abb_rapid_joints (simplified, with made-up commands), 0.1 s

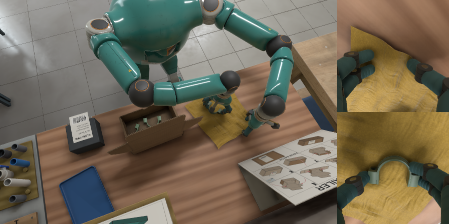R joints 130 19 -80 78 -83 87 48, 461 142 802, 1 0 -100, -78 -62 -1, 58, tips 0 -40 145, 12 29 146, -12 41 147. L joints 101 64 -54 87 -95 100 -6, 587 242 796, -1 1 -100, 64 -77 -1, 44, tips 0 28 144, 12 -33 146, -12 -33 146. Torso joints 306. Base. Camera 715 -180 1646, -33 13 -93, 33 94 1
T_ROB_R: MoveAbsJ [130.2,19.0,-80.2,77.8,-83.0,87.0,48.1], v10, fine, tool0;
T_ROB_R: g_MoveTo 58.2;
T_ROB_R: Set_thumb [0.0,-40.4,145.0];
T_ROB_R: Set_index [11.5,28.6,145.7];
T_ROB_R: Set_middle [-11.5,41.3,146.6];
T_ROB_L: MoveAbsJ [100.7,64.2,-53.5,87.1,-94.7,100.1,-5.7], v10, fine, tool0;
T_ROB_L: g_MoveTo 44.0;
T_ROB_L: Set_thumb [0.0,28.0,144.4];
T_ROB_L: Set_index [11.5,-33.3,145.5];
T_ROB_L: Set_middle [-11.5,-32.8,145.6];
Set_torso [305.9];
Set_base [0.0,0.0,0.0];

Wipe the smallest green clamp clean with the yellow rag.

T_ROB_R: MoveAbsJ [129.4,22.7,-80.3,86.5,-83.1,86.4,53.0], v400, fine, tool0;
T_ROB_R: g_MoveTo 43.2;
T_ROB_R: Set_thumb [0.0,-5.4,136.0];
T_ROB_R: Set_index [11.5,11.1,140.9];
T_ROB_R: Set_middle [-11.5,13.3,141.4];
T_ROB_L: MoveAbsJ [99.2,64.1,-53.8,86.8,-95.2,98.1,-6.3], v80, fine, tool0;
T_ROB_L: g_MoveTo 45.4;
T_ROB_L: Set_thumb [0.0,30.4,145.2];
T_ROB_L: Set_index [11.5,-32.2,146.9];
T_ROB_L: Set_middle [-11.5,-31.9,146.4];
